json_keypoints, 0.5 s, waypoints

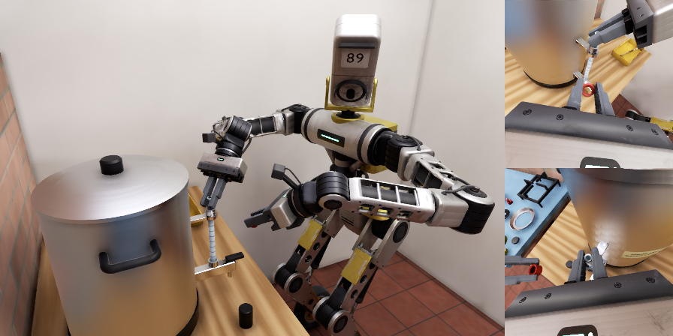R 592 75 281, 65 38 -66, 51 -86 1, 13. L 532 179 267, 39 -74 -55, -89 -47 0, 22. Base. Camera 933 767 702, -51 -76 -40, -83 56 0
{"right": {"points": [514.2, 29.0, 360.7, 583.4, 88.5, 281.1, 600.0, 60.6, 281.3]}, "left": {"points": [484.7, 267.5, 332.0, 513.1, 168.8, 266.5, 550.1, 188.3, 266.6]}, "base": [0.0, 0.0, 0.000]}

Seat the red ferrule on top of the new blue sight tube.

{"right": {"points": [514.2, 29.0, 358.7, 576.3, 100.6, 279.0, 607.2, 48.5, 279.3]}, "left": {"points": [484.9, 267.6, 331.8, 515.5, 170.0, 266.3, 548.2, 187.2, 266.4]}, "base": [0.1, 0.0, 0.000]}
